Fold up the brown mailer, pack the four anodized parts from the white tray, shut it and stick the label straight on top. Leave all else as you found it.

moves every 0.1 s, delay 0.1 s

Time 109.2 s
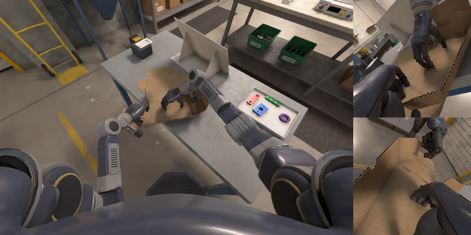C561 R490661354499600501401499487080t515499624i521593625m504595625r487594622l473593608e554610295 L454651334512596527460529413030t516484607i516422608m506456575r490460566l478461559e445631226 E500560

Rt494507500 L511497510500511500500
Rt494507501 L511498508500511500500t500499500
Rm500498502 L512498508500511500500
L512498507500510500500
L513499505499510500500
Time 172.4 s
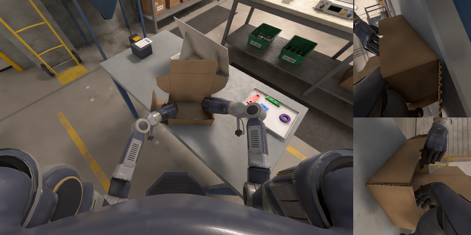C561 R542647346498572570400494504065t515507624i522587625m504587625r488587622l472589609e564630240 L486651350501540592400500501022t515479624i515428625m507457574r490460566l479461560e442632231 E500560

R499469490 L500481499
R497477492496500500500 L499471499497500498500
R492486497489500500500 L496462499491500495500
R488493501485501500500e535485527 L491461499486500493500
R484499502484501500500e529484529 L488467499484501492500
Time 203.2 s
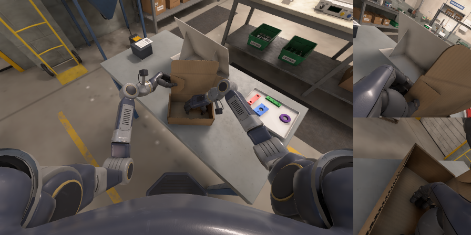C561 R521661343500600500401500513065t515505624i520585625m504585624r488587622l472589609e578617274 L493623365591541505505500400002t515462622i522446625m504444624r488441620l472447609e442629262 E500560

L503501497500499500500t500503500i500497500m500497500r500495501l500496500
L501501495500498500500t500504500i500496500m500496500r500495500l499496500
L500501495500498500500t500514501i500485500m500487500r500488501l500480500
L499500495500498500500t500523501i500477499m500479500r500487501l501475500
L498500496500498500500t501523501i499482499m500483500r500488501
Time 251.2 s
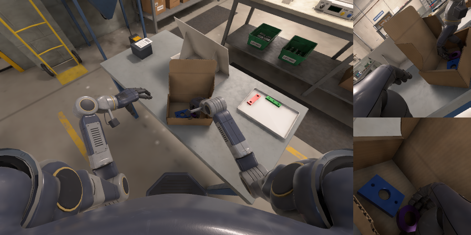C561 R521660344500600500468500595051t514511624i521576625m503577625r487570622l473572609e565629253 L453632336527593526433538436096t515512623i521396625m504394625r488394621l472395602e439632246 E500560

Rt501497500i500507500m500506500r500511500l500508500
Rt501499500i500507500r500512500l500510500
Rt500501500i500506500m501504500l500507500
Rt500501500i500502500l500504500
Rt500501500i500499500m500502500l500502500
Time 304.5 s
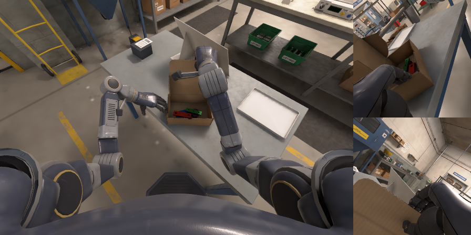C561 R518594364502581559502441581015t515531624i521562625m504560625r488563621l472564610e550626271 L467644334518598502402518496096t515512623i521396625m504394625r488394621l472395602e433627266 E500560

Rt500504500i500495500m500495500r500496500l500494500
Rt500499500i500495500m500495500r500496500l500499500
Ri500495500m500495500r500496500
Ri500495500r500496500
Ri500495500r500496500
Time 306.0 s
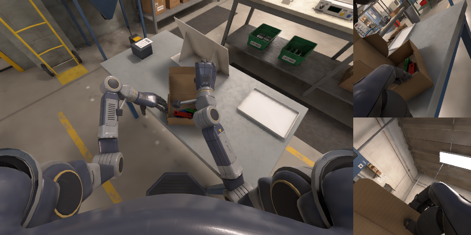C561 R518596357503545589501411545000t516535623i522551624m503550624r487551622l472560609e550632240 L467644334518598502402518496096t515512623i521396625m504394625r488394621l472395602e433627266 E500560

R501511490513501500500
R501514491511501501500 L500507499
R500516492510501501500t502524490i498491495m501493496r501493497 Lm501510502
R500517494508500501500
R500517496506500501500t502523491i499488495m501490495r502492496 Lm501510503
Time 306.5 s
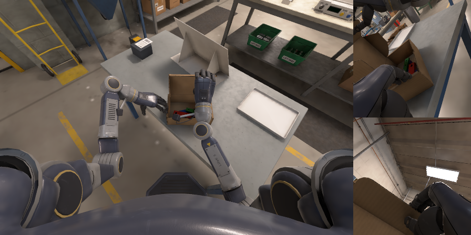C561 R518601352503525597500403525000t515538623i520551624m503551625r487551622l472558609e550631228 L467644335517598502402517496096t515512623i521396625m504394625r488394621l472395602e433627267 E500560

R501518498505500501500
R501519499505500501500
R500518500504500501500t502523490i498490496m503491496
R500516502502500501500
R500514503501500501500
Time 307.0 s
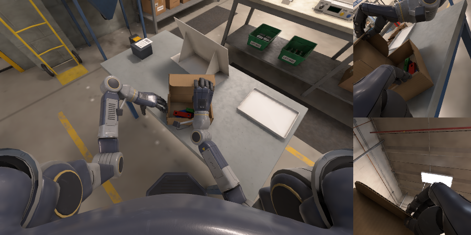C561 R517608350503516599500401516000t515537624i521549624m503550624r488549621l473557608e550631226 L467644335517598502402517496096t515512623i521396625m504394625r488394621l472395602e433627267 E500560

R500514504
R500513504 Lm501509502
R500511503
hold
hold
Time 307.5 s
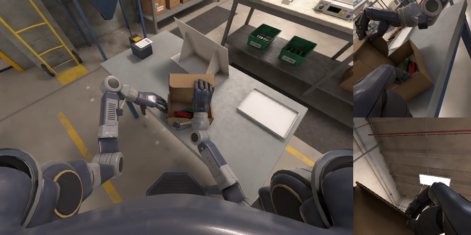C561 R518610351503513599500401513000t516537623i521551625m504552626r488550622l473557608e550631228 L467644335517598502402517496096t515512623i521396625m504394625r488394621l472395602e433627267 E500560

Rt501523490m500488494r501494497
hold
Rt501519493i499491496m501490495r501495497
R499508500496500501500t501507498i500496499m503495498r500498499
R496507497495500501500t501499500i500501500m502500500r500501500l500501500
R496503497494500501500t501498500i500501500m501501500r500502500l500502500
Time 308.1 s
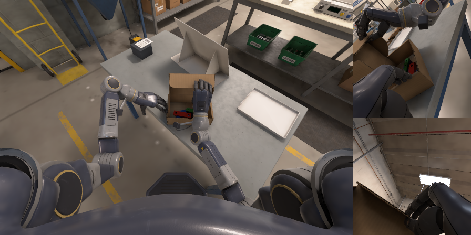C561 R517611351503514599500401514001t514537624i520552625m503554626r487551622l473557608e550631227 L467644335517598502402517496096t515512623i521396625m504394625r488394621l472395602e433627267 E500560

R497498499494500501500t501497500i500502499m501502499r500502500l500504500
R498493500493500501500t501497500i500502499m501503499r500503500l500505500
R499490500493500501500t500489500i501514500m501508498r500512500l500509501 Lm500508503
R500490501493501501500t500482500i501523499m500522498r500522499l499514502
R500490503493500501500t500476500i500529498m500527498r501533497l499524501
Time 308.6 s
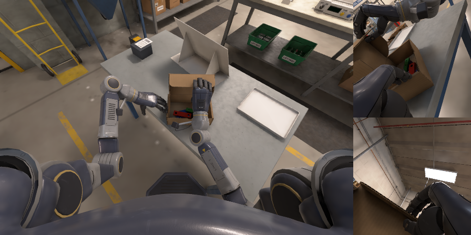C561 R516609349503524597500403524015t515531624i521560625m504560626r487559622l473564609e550631224 L467644335517598502402517496096t515512623i521396625m505393625r488394621l472395602e433627267 E500560

R501490504492500500500t500481501i500520500m500530497r501527497
R501490503491500500500t500490500i500509501m500513500r501515498l501509499 Lm500510502
R501490502490500501500m500501501r500501501l501504499
R501491501490500500500m500495502r500496502
R500493500489500500500
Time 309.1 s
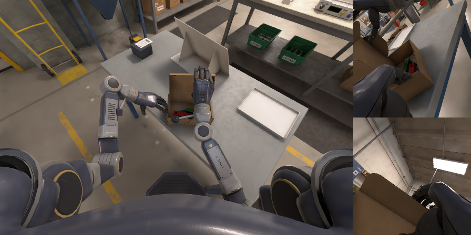C561 R516605351503540592502408540068t515507624i521588625m504591624r488592620l472588610e549631227 L467644335517598502402518496096t515512623i521396625m504393626r488394621l472395602e433627267 E500560

R500494500488500500500
R500490499486501500500
R497486497483500501500
R494485499482499501500
R492484502481499500500e505496565 Lm499510501
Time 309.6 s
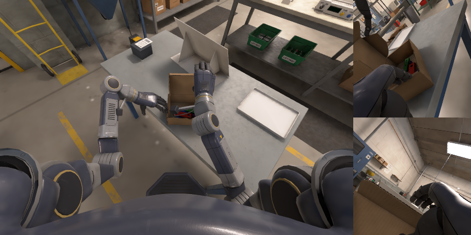C561 R516600350503561579503421561067t515506624i521588625m504588625r488588622l473589609e550632238 L467644335517598502402517496096t515512623i521396625m504393626r488394621l472395602e433627267 E500560

R492484504481500500500e504488573
R494484506481500500500
R493485508481500500500
R493486509482500500500
R493488510482500501500
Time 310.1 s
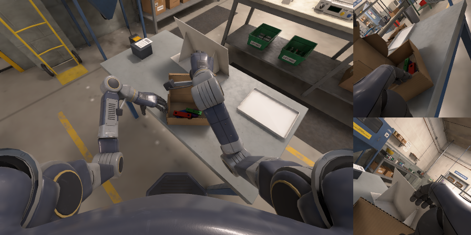C561 R512592352502584554502446584067t515506624i521588625m504588625r488588622l473589609e550624274 L467644334517598502402517496096t515512623i521396625m504394625r488394621l472395602e432627266 E500560

R493490511482500501500 Lm500509503
R494493513482500500500
R495496515482500500500 Lm500509503
R495503517482501501500
R495509518483501501500
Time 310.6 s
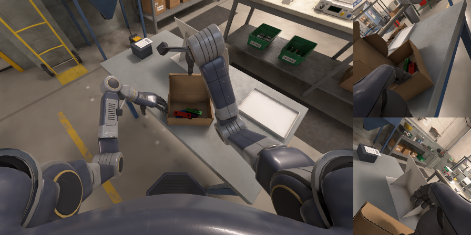C561 R508588358501598522502478598067t515506624i521588625m504588625r488588622l473589609e543608296 L467644334517598502402517496096t515512623i521396625m504393625r488394621l472395602e433627266 E500560

R497514516487500501500
R499515512491500501500
R500510507496500500500
R501503502499500500500
hold
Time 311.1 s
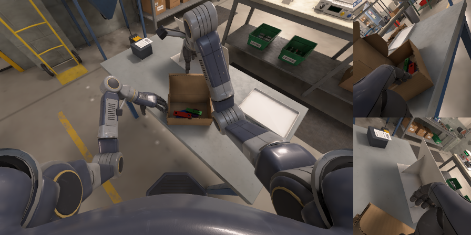C561 R507595364500600500503500600067t515506624i521588625m504588625r488588622l473589609e540602300 L467644334517598502402517496096t515512623i521396625m504393625r488394621l472395602e433627266 E500560

R501500499
Lm500511502
hold
hold
hold
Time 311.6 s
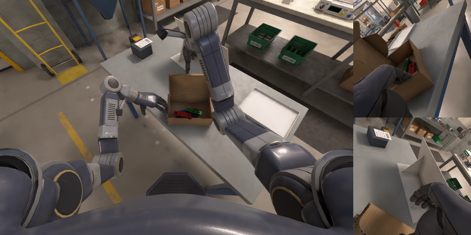C561 R507595364500600500503500600067t515506624i521588625m504588625r488588622l473589609e540602300 L467644334517598502402517496096t515512623i521396625m504394625r488394621l472395602e433627266 E500560

hold
Lm500510503
hold
hold
hold
R501503500
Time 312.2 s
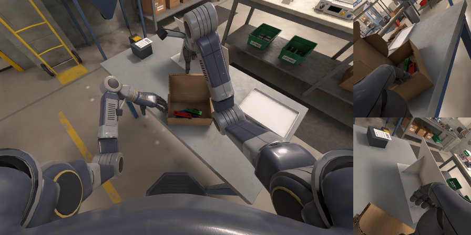C561 R507595364500600500503500600067t515506624i521588625m504588625r488588622l473589609e540602300 L467644334517598502402518496096t515512623i521396625m504393626r488394621l472395602e433627266 E500560

R501505499
R500504496
R500504490
R500513476
R499521464 Lm500511502
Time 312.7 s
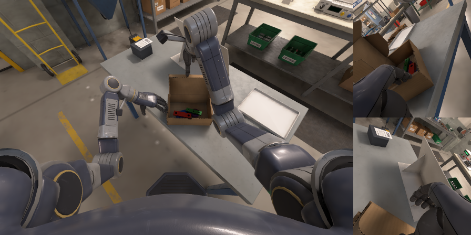C561 R507597361500600500503500600067t515506624i521588625m504588625r488588622l473589609e540604299 L467644334518598502402518496096t515512623i521396625m504393626r488394621l472395602e433627266 E500560

R499524462
R500523467
R500524472t500498501
R499526476
R499526481
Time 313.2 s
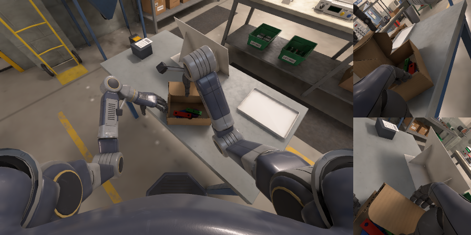C561 R506610343500600500503500600068t515506625i521588625m504588625r488588622l473589609e543617286 L467644334517598502402518496096t515512623i521396625m504394625r488394621l472395602e433627266 E500560

R500525485i500499500r499497500l500498500
R500522490502500500500t501508500i500496500m500498500r499495500l500495500
R500519494505500500500r500495500l500497500
R501516497507500499500l499500499
R501515499508500499500t500507500i500497500m500498500l499502498 Lm500510501
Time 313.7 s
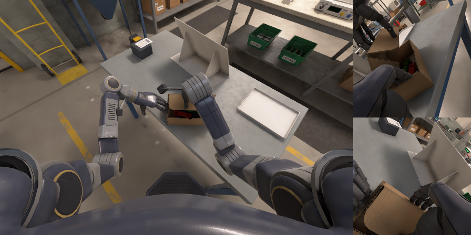C561 R506621338500600505503495600065t515507625i521586625m504587625r487584621l474582611e545626272 L467644334517598502402518496096t515512623i521396625m504394625r488394621l472395602e433627267 E500560

R501512502506500500500i500497500m500498500l499502498
R501510505t500507500i500496500m500498500l499500498
R501510506501500500500t500507500m500498500
R500511505501500500500r500499500
R500511503502500500500i500498500 Lm501510503
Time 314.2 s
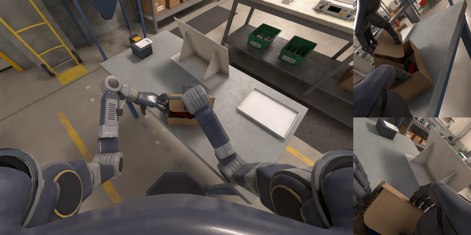C561 R506627339500599513503487599062t515507625i521584625m504585625r488583622l472582609e547629264 L467644335517598502402517496096t515512623i521396625m504394624r488394621l472395602e433627267 E500560

R501510501503500500500t500504499i500499500
R501511500505501500500 Lm501509503
R501512498507501500500t500503500i500500501m500501500
R501512496509500499500t500503500
R501512495510500499500
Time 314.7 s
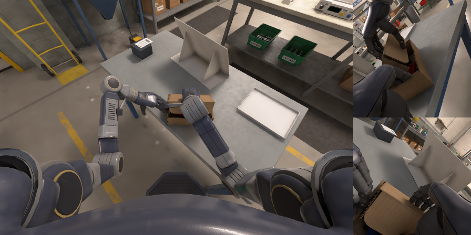C561 R506631339500597523503477597065t515506624i521585626m504585625r488582621l472582609e549631255 L467644335517598502402517496096t515512623i521396625m504393625r488394621l472395602e433627267 E500560

R501511495508500500500t501503500
R501510495505500500500i500500499
Lm500510502
Ri500499500r500501500
R501502501
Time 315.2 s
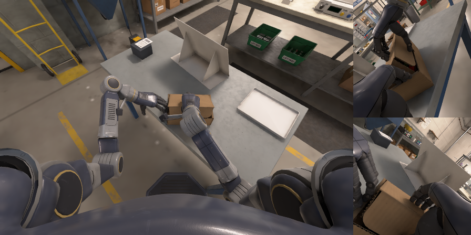C561 R506635336501594533503467594068t515504624i521587625m504587625r488584621l472582609e550632242 L467644335517598502402517496096t515512623i521396625m504394625r488394621l472395602e433627267 E500560

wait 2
Rt500504500
Lm500510503
hold
Rt500504501
hold
Lm500510502
Rt500505500i500497500
Rt500509500i500496500m500498500
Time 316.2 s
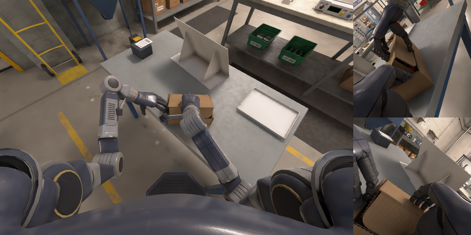C561 R506635336501594533503467594069t515503624i521587625m504587625r488584621l472582609e550632242 L467644335517598502402518496096t515512623i521396625m504394626r488394621l472395602e433627267 E500560

Rt500511500
Rt500509500
Rt500507500
Rt500505500i500497500
Rt500504500
Ri500498500
Rt500503500
hold
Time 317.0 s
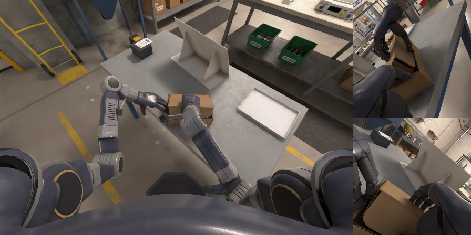C561 R506635336501594533503467594067t515505624i521586625m504587625r488584621l472582609e550632242 L467644335517598502402518496096t515512623i521396625m504394626r488394621l472395602e433627267 E500560

Lm500510501
hold
hold
Rt500503500
hold
Rm500499500
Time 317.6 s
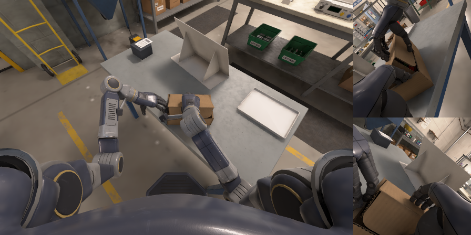C561 R506635336501594533503467594068t515504624i521586625m504587625r488584621l472582609e550632242 L467644335517598502402517496096t515512623i521396625m504394625r488394621l472395602e433627267 E500560

Lm500509503
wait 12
R500502502
R500504504
R501504502 Lm501509502
R501504500
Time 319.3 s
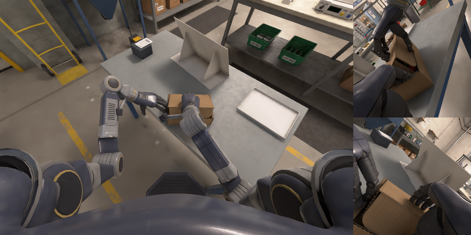C561 R506636337501594533503467594069t515503624i521586625m504586625r488584621l472582609e550632242 L467644335517598502402517496096t515512623i521396625m504393625r488394621l472395602e433627267 E500560

R501505499499500500500
R501504498
R501503499
hold
hold
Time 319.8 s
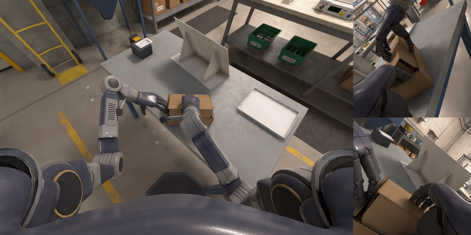C561 R506637336501594533503467594068t515504624i521587625m505587625r488584621l472582609e550632240 L467644335517598502402517496096t515512623i521396625m504393625r488394621l472395602e433627267 E500560

Lm500510502
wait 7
R500501500498500500500
R501500501493501500500 L500506498
R501498502487501500500i500499500 L500505498
R501499501486500500500 L500502499
R500500500487500500500 L500499499m500509502
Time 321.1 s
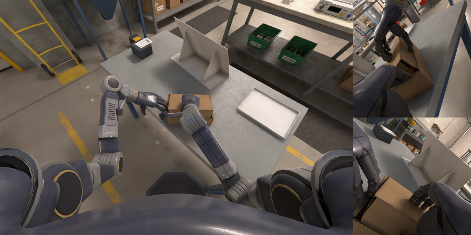C561 R506636336501597524503476597066t515506624i521586625m505587625r488584621l472582609e550632247 L467644334517599502402517496096t515512623i521396625m504394625r488394621l472395602e433627267 E500560

R500502498490500500500 L498495498m500508502
R500503498494500500500t500499500i499502500m499501500r500504500l501505501 L494491498
R501504497496500500500m499501501 L489485499m500496499
R501505497497500501500 L484482499m500493498
R501507498497500501500l500502499 L478481500m500493498
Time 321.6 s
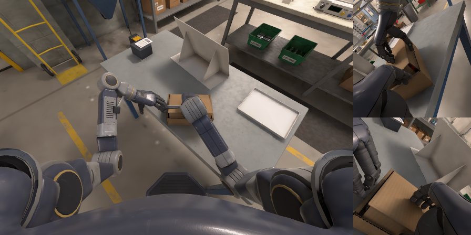C561 R506637334501600509503491600067t515506624i521587625m504588625r488587622l473588610e549631254 L465640334514599501401514496096t515512623i521396625m504401627r488394621l472395602e432626268 E500560

R501509498497500500500l499503499 L476483500
R501509498496500500500m500498500 L484489500
R501508498496500500500
R501507499
R501506499
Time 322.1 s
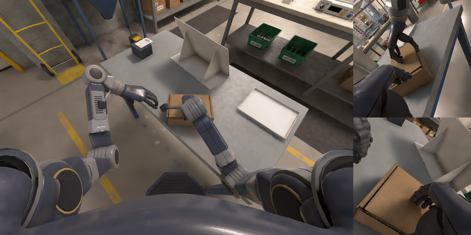C561 R506641333500600503503497600068t515506624i520588625m504589625r488588621l473588610e549631254 L456633334514599501401514496096t515512623i521396625m504394625r488394621l472395602e429624271 E500560

Rm500498500
hold
Rm500497501
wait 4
L502499499
hold
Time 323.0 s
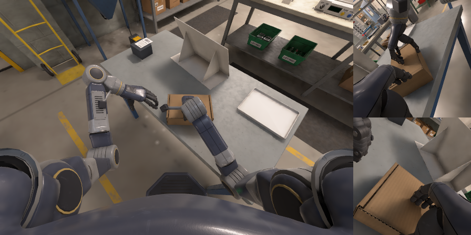C561 R506642334500600503503497600067t515506624i520588625m504588625r488588621l473588610e549631253 L456634334514599501401514496096t515512623i521396625m504394625r488394621l472395602e429624271 E500560

hold
Rm499497500
hold
hold
hold
hold
hold
Rm500497501
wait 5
R500499498t500506500i501493500m500492500r500493500l499496500 L503497496501499494500
R500494498i501489500m500488500r500489500l499491500 L506493492501497487500
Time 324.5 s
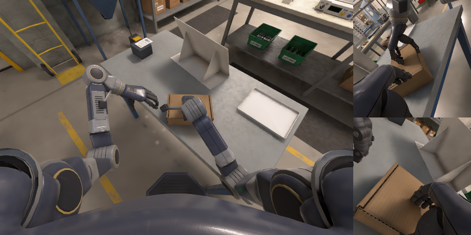C561 R506642334500600503503497600067t515506624i521587625m504588626r488588621l473588610e549631253 L457633334515599501401515496096t515512623i521396625m504394625r488394621l472395602e429624271 E500560

R500484499t500506500i500495500m500495499r500495500e501497515 L508491489501496484500
R503477499500499500500t500505500i500495500m500496499r500496500l500497498 L510490487502497484500
R514478499503493501500t500505500m500498500 L511489487502497485500
R525482498505486503500t500504500 L512489487502497485500
R535486497507483503500t500508500i500496500m500498500 L512490486502497484500
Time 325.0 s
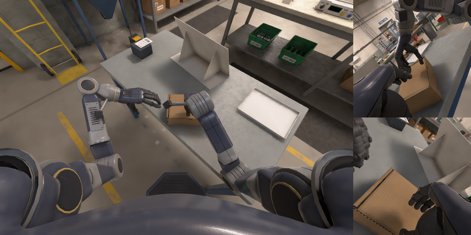C561 R510633333499600505495495600047t515515624i521577625m504577625r488578622l473579609e550631257 L463628328542590506410543491096t515512623i521396625m504394625r488394621l472395602e433628263 E500560

R540487497508482503500t500501500i499500500m500499500 L512490486501497484500
R543488498508482503500i500501500 L510492489501496484500
R544489498508483503500m500501500 L508494491501497486500
R544490498508483502500 L504497495501498491500
R543492498507482502500 L502499498
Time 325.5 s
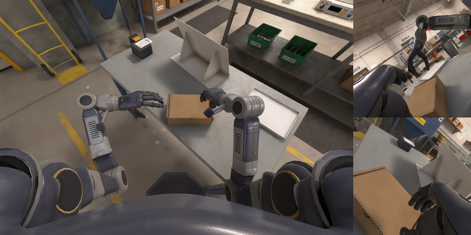C561 R531627333489598517464480591044t515517624i521576625m504576625r488577622l473579609e550632244 L468623323565575511426566487096t515512623i521396625m504394625r488394621l472395602e437631253 E500560

R543493499507482503500
R541493498507483503500
R534494498506485502500
R525496498505488501500
R513498498503493501500
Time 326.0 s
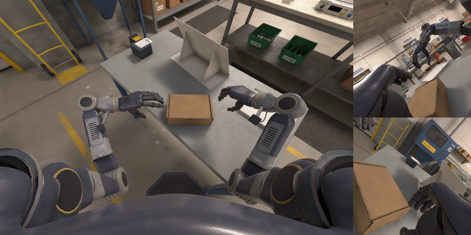C561 R552623333479595525440468573045t515517624i521576625m504577625r488577622l473579609e554632249 L468623323566574512427567487096t515512623i521396625m504394625r488394621l472395602e438632251 E500560

hold
hold
R499499499
hold
hold
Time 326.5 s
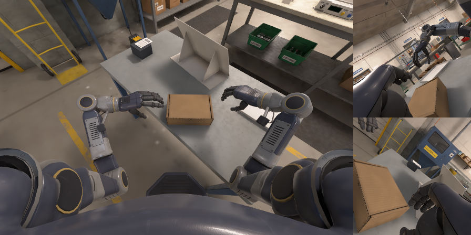C561 R554623332477594525438466570045t515517624i521576625m504577625r488577622l473579609e556631251 L468623323566574512427567487096t515512623i521396625m504394625r488394621l472395602e438632251 E500560

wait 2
Li501498499r500506501l500501501
Li502498499m501500500r500535498l501515506
Lm502500500r501561473l505548501
Li502497499r502552452l508562475
Lr501525452l505543453
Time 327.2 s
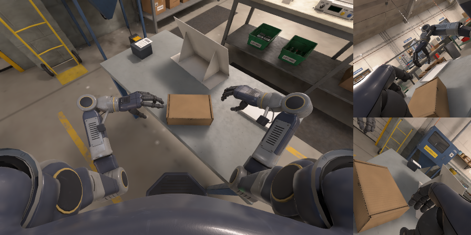C561 R554623332477594525438466570045t515517624i521576625m504577625r488577622l473579609e556631251 L468623323566574512427567487096t515512623i523398625m505394625r489448605l475433607e438632251 E500560

Ll502515462
Lr501501491l500501484
Lr501500498
Lr500500498l501500498
Lr500500499
hold
Ll500499499
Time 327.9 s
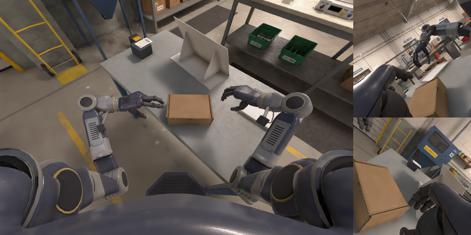C561 R554623332477594525438466570045t515517624i521576625m504577625r488577622l473579609e556631251 L468623323566574512427567487096t515512623i524396625m506394625r490460566l479461561e438632251 E500560

hold
Ll500499499
hold
Ll500500499
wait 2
B501503499
B502507497
B503512495
B504516493
B506521492
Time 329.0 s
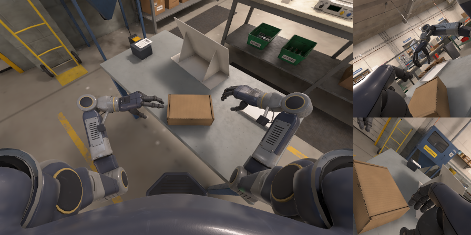C561 R554623332477594525438466570045t515517624i521576625m504577625r488577622l473579609e555631252 L468623323566574512427567487096t515512623i524396625m506394625r490460566l479461560e437632251 E500560

B507525490
B508528488
B509532487
B510536485
B511540483
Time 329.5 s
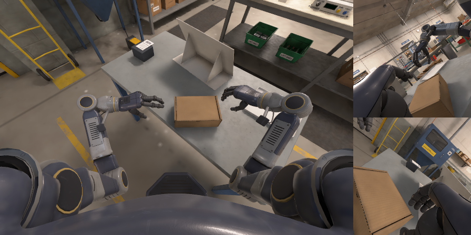C561 R554623332477594525438466570045t515517624i521576625m504577625r488577622l473579609e556631252 L468623323566574512427567487096t515512623i524396625m506394625r490460566l479461560e437632251 E500560

B512543482
B513547481
B514550480
B515553478
B515556477
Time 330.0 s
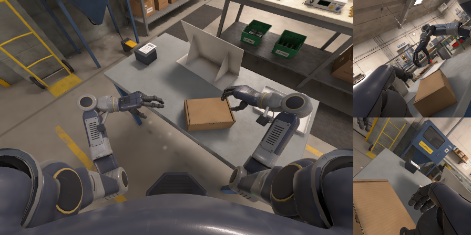C561 R554623332477594525438466570045t515517624i521576625m504577625r488577622l473579609e556631252 L468623323566574512427567487096t515512623i524396625m506394625r490460566l479461560e437632251 E500560

B516559476
B517561475
B518563474
B519565473
B520567472
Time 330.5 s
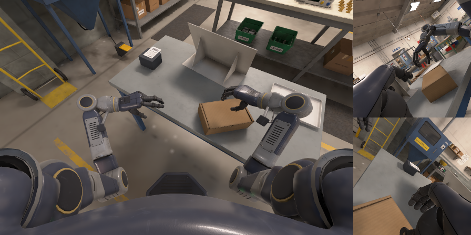C561 R554623333477594525438466570045t515517624i521576625m504577625r488577622l473579609e556631252 L468623323566574512427567487096t515512623i524396625m506394625r490460566l479461560e438632252 E500560

B520568471
B520569471
B520571471
B521572471
B521572470
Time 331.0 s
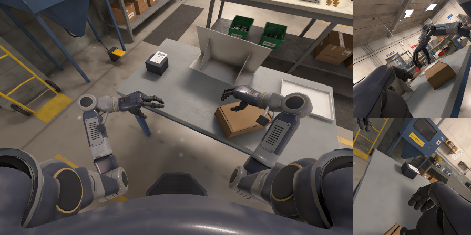C561 R554623332477594525438466570045t515517624i521576625m504577625r488577622l473579609e556631252 L468623323566574512427567487096t515512623i524396625m506394625r490460566l479461560e437632251 E500560

B521572470
B521572470
B521572470
B521571470
B521571471
